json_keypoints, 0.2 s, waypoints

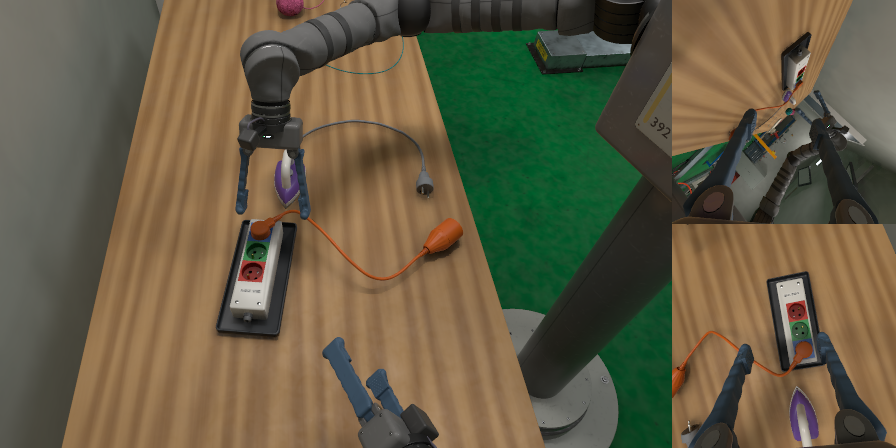R 656 -284 141, 21 37 -91, 88 -48 0, 100. L 642 53 163, -3 -91 -41, 51 -36 78, 85. Camera 764 289 845, -22 -56 -80, -92 39 -1
{"right": {"points": [630.9, -328.1, 250.2, 603.0, -255.2, 141.0, 708.2, -313.2, 141.6]}, "left": {"points": [645.3, 162.7, 211.5, 668.8, 34.2, 203.6, 615.5, 72.1, 121.9]}}

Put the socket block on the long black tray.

{"done": true}
